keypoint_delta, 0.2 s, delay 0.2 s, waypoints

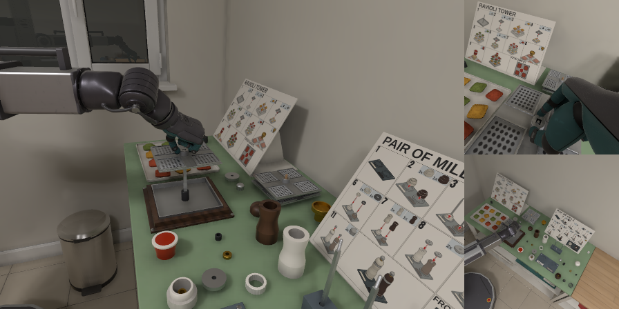R -112 285 683, -18 90 40, 92 1 39, 3, tips 15 30 122, 16 63 122, 7 33 70, -8 28 64, -17 31 56. Base. Camera 452, 2 40 92, 100 -4 0

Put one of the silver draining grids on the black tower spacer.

R499507500505500501497500498t502514495i502488497m500500500r500500499l500500500 B501500500
